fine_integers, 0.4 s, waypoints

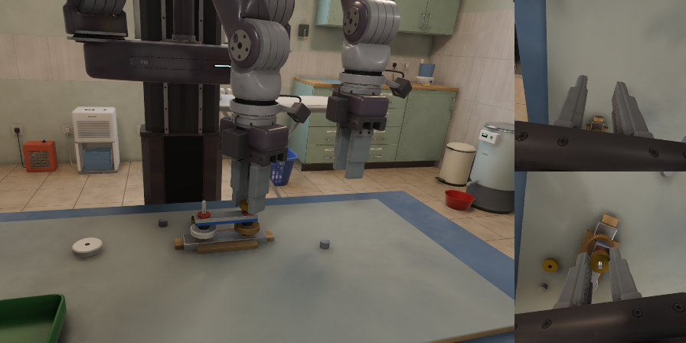R 472 58 80, -1 -1 -100, 85 53 -1, 25. L 451 233 121, 0 0 -100, 100 -1 0, 33. Base. Camera 952 -72 308, -90 26 -34, 26 96 6
47222,5751,7980,-15258,-27460,161,2458,45101,23275,12133,22287,22075,6,3275,0,0,0

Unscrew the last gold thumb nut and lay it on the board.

47231,5729,7982,-393,-31372,85,2060,45108,23280,12127,22289,22077,12,3275,7,-8,3
